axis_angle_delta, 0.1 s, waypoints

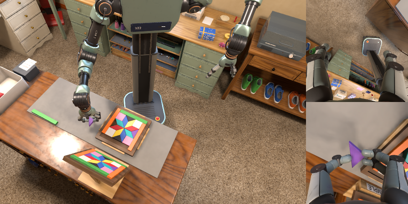R 468 -406 966, 0 0 -100, -7 100 0, 21, tips 0 -20 130, 12 18 131, -12 18 131. L 412 362 1226, 0 0 -100, 0 -100 0, 126, tips 0 75 145, 12 -74 147, -12 -74 147. Base. Camera 1078 -184 2084, -52 13 -84, 16 99 6

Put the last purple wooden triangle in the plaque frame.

right position: 1.9 10.8 -0.4; rotation: -0.01 0.00 -1.00 30.8; gripper: 0.7; thumb: 0.0 0.2 -0.1; index: 0.0 -0.2 -0.1; middle: 0.0 -0.3 -0.1
left position: 0.0 0.0 0.0; rotation: -0.47 -0.88 0.00 0.1
base: 0.0 0.0 0.0
